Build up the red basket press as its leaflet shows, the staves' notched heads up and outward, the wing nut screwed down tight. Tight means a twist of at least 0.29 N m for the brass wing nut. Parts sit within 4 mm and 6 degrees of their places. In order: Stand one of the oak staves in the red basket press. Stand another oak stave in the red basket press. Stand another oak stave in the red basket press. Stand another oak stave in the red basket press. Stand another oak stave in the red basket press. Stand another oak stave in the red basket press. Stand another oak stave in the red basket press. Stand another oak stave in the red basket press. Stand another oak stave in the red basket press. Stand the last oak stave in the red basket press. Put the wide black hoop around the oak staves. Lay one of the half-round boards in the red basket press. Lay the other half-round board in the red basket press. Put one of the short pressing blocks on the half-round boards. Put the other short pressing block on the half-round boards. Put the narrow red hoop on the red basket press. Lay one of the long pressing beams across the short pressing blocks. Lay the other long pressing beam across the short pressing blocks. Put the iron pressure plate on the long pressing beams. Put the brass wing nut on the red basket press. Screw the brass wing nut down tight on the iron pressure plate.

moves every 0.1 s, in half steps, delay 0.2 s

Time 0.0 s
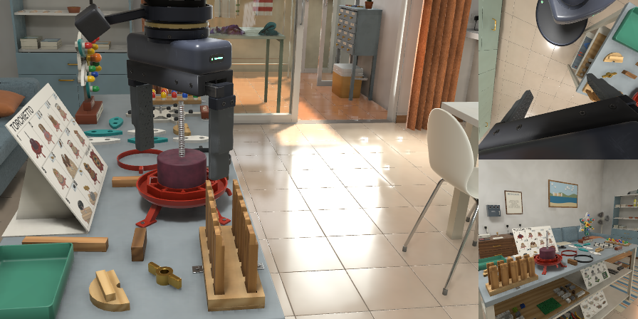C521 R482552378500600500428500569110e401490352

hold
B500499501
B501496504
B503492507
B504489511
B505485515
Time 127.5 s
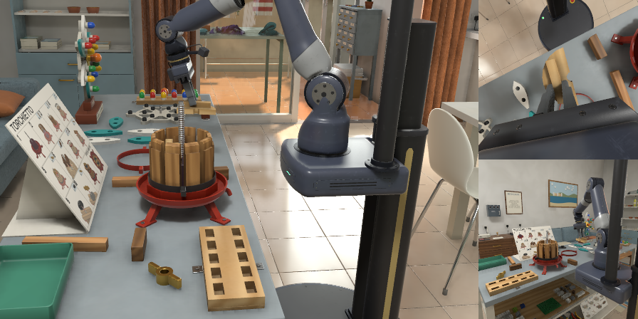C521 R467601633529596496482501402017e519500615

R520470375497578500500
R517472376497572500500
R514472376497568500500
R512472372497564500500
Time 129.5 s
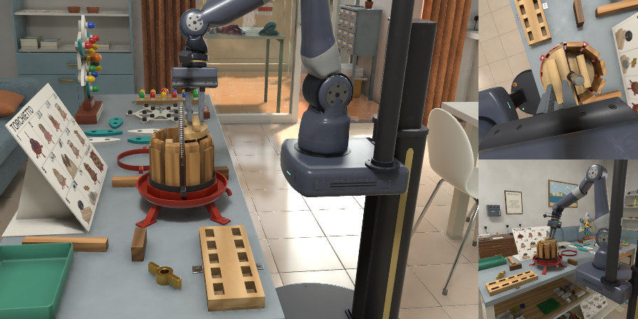C521 R471593558503596471401500488017e539492596

R502542501
R502546501
R500542500
R502534501
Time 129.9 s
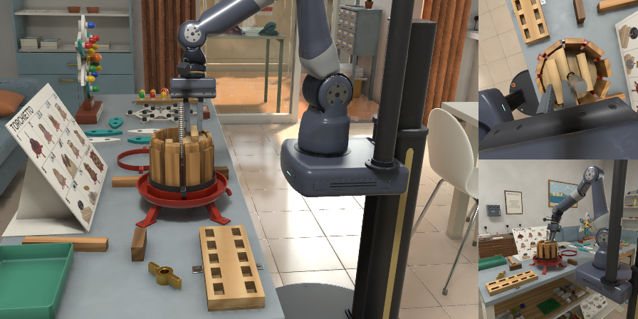C521 R471602557503596471401500488017e533494594

R500524503
R500516503
R502508501
hold
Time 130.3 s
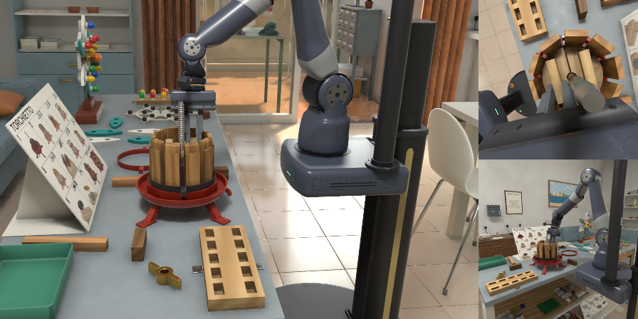C521 R471608558503596471401500488017e530495593

hold
R502498501
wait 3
R500500500500500500510
R500500500500500500504
hold
R500498503
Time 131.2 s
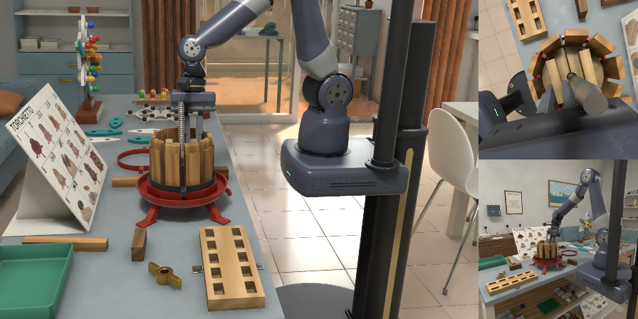C521 R471608557503596471401500488022e530495593

R500490503
R502470501
R502442501
R503412502
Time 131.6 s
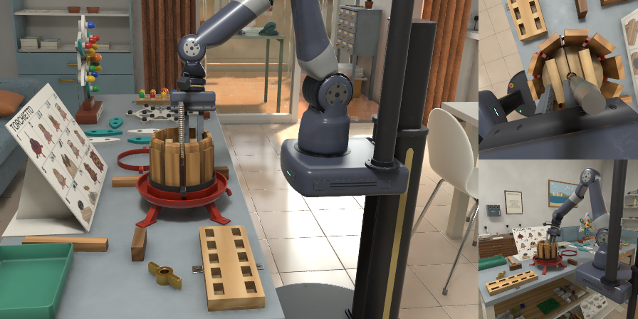C521 R471607558503596471401500488021e531494594

R502394501
R500388497503500500500
R495396483
R485422458503502500500
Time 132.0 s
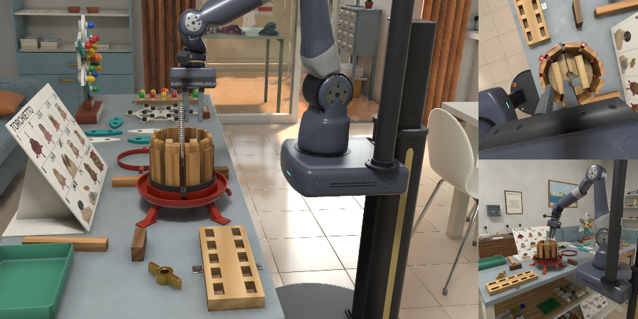C521 R471587557503596471401499488021e543491597

R472454432503502500500
R460484405503502500500
R458516395503502500500
R461550401503500500500
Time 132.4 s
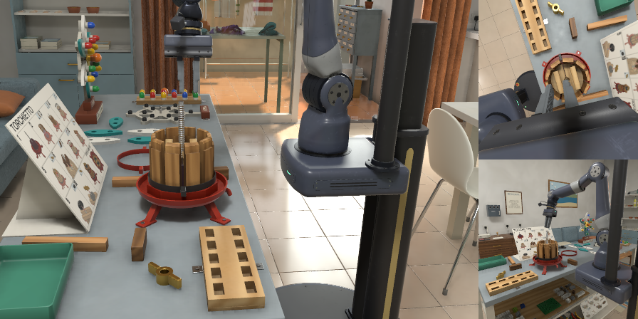C521 R466572546503596474401500489021e538493592

R466578414502500501500
R472596429502502501500
R474604439502502501500
R474610439503502502500
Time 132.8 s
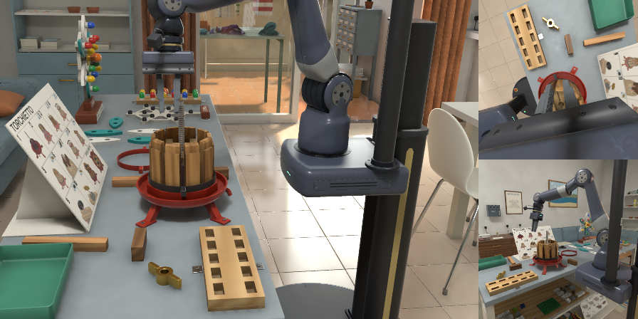C521 R458585525503597476401500490021e523501579

R476610440503502502500
R476606443502502501500
R477606446
R481600457502500501500
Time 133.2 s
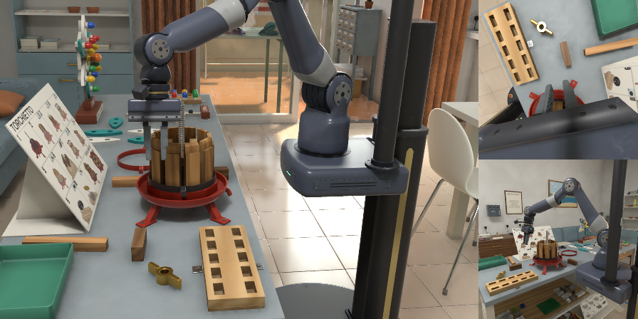C521 R452608512502598479400500491021e511513566

R488588470
R494568485
R498542499
R500518503
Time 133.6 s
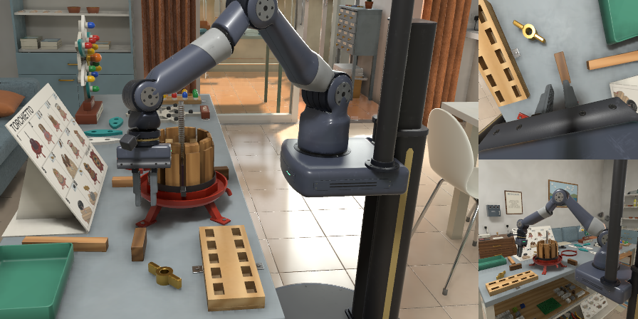C521 R448629503502598481400500491021e504526557

hold
hold
hold
hold
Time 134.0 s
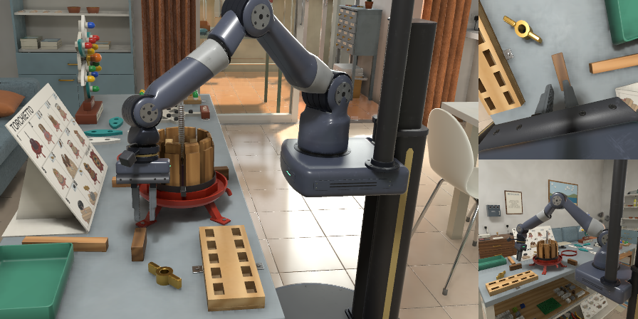C521 R448633503502598480400500491021e503527557

hold
R502496504
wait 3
R502498501500502500528
hold
hold
